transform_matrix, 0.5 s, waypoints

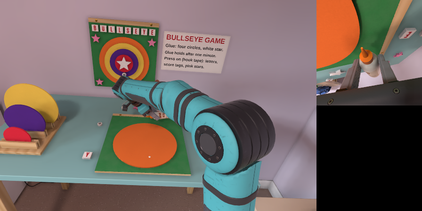R 626 359 68, 39 -57 -72, 88 47 9, 35. Camera -145 188 600, 84 18 -52, 25 -96 8
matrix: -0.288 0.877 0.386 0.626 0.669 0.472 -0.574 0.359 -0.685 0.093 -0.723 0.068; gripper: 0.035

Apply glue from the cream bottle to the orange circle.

matrix: -0.204 0.963 0.177 0.660 0.732 0.270 -0.625 0.360 -0.650 0.002 -0.760 0.037; gripper: 0.001
